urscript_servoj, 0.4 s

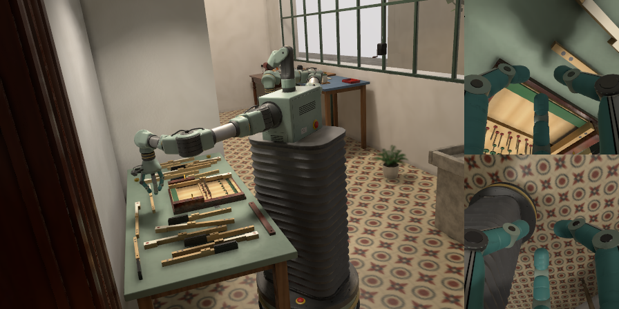R joints 111 69 -98 126 -116 116 -40, 370 -330 221, 0 0 -100, -53 -85 0, 32, tips 0 -24 147, 20 12 147, -21 12 146. L joints 79 83 -81 89 -126 107 4, 398 578 116, 0 1 -100, 85 52 0, 31, tips 0 24 147, 20 -12 146, -20 -12 146. Torso joints 350. Base. Camera -959 1521 771, 64 -70 -31, -76 -64 -12
servoj([1.9429, 1.1998, -1.7163, 2.1964, -2.0271, 2.0301, -0.6992]) # right
rq_move(198) # right
set_thumb([0.000, -0.024, 0.147]) # right
set_index([0.020, 0.012, 0.147]) # right
set_middle([-0.021, 0.012, 0.146]) # right
servoj([1.3771, 1.4400, -1.4111, 1.5510, -2.2009, 1.8673, 0.0625]) # left
rq_move(199) # left
set_thumb([0.000, 0.024, 0.147]) # left
set_index([0.020, -0.012, 0.146]) # left
set_middle([-0.020, -0.012, 0.146]) # left
set_torso([0.350])
set_base([0.000, 0.000, 0.0000])

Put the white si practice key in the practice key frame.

servoj([1.9415, 1.1996, -1.7169, 2.1964, -2.0279, 2.0289, -0.6984]) # right
set_thumb([0.000, -0.024, 0.146]) # right
set_index([0.021, 0.012, 0.147]) # right
set_middle([-0.021, 0.012, 0.147]) # right
servoj([1.3755, 1.3554, -1.4593, 1.0266, -2.1214, 1.7834, 0.0265]) # left
set_index([0.020, -0.012, 0.147]) # left
set_base([0.000, 0.000, -0.0004])
